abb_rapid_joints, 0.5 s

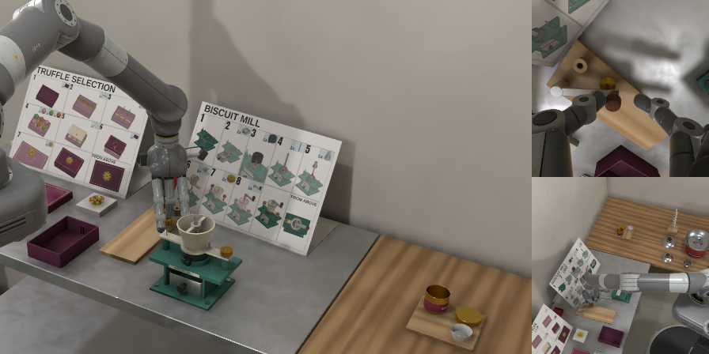R joints -38 80 -34 68 35 54 103, 685 209 81, 0 0 -100, -58 -82 0, 37, tips 0 -32 176, 30 124 157, 0 29 178, -30 125 157. Torso joints 990. Base. Camera -460 -1051 1084, 68 56 -47, 66 -75 6
MoveAbsJ [-37.7,80.0,-33.8,67.6,35.1,53.7,103.2], vmax, fine, tool0;
g_MoveTo 36.9;
Set_thumb [0.0,-31.7,175.6];
Set_index [30.3,124.5,156.8];
Set_middle [0.0,28.5,177.7];
Set_ring [-30.3,124.8,156.9];
Set_torso [990.3];
Set_base [0.0,0.0,0.0];

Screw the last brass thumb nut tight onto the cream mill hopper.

MoveAbsJ [-38.4,80.7,-35.3,66.3,35.7,55.5,108.6], vmax, fine, tool0;
Set_thumb [0.0,-31.8,175.6];
Set_index [30.3,124.9,156.8];
Set_middle [0.0,28.9,177.8];
Set_ring [-30.3,125.1,156.6];
Set_base [0.1,0.0,0.0];
